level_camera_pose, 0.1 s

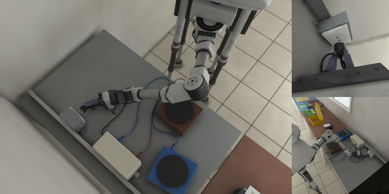R -302 1190 467, -97 12 -23, -14 -99 7, 22. Base. Camera 1247, -1 92 40, 100 1 0
R425797367403512477486401507022 B500500500

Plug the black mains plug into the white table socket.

R423798365403512477486401507000
